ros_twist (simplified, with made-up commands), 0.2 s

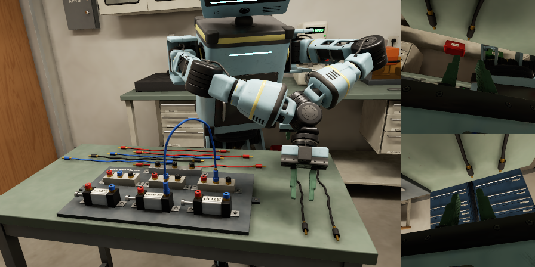R 653 -71 81, 56 -33 -76, 50 86 0, 30. L 289 111 83, -60 28 -75, -43 -90 1, 30. Base. Camera 1205 -428 478, -92 19 -34, 22 97 -6

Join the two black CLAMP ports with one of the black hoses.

right_twist: {linear: {x: 0.067, y: 0.005, z: -0.076}, angular: {x: -0.10, y: -0.23, z: 0.24}}
right_gripper: {position: 0.030}
left_twist: {linear: {x: 0.001, y: 0.002, z: -0.076}, angular: {x: 0.10, y: 0.21, z: 0.16}}
left_gripper: {position: 0.030}
cmd_vel: {linear: {x: 0.000, y: 0.000}, angular: {z: 0.00}}
